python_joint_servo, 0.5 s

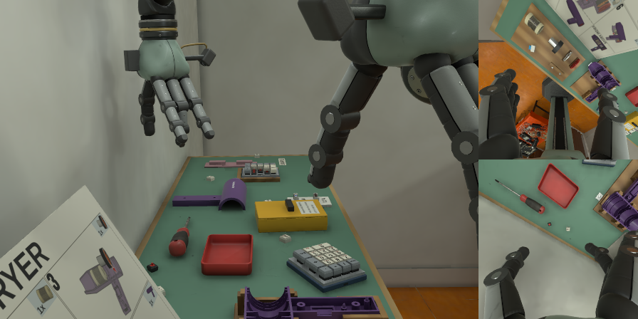R joints -25 141 20 89 -73 45 28, 522 -445 260, 0 0 -100, 1 100 0, 92, tips 0 -58 145, 23 101 131, 0 52 146, -23 101 131. L joints 136 -2 -134 62 -77 60 -127, 607 65 303, 0 0 -100, 0 -100 0, 126, tips 0 76 145, 23 -74 147, 0 -74 147, -23 -74 147. Torso joints 632. Base. Camera 877 251 407, -57 -78 -25, -81 59 -2
right.servo_j([-0.444, 2.466, 0.342, 1.552, -1.272, 0.785, 0.481])
right.gripper.move(0.092)
right.move_thumb(0.000, -0.058, 0.145)
right.move_index(0.023, 0.101, 0.131)
right.move_middle(0.000, 0.052, 0.146)
right.move_ring(-0.023, 0.101, 0.131)
left.servo_j([2.371, -0.039, -2.338, 1.086, -1.344, 1.052, -2.225])
left.gripper.move(0.126)
left.move_thumb(0.000, 0.076, 0.145)
left.move_index(0.023, -0.074, 0.147)
left.move_middle(0.000, -0.074, 0.147)
left.move_ring(-0.023, -0.074, 0.147)
torso.move(0.632)
base.move(0.000, 0.000, 0.000)

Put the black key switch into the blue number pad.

right.servo_j([-0.527, 2.387, 0.341, 1.600, -1.179, 0.669, 0.548])
right.gripper.move(0.059)
right.move_thumb(0.000, -0.044, 0.145)
right.move_index(0.023, 0.103, 0.129)
right.move_middle(0.000, 0.030, 0.146)
right.move_ring(-0.023, 0.103, 0.129)
left.servo_j([2.372, -0.038, -2.337, 1.087, -1.344, 1.051, -2.225])
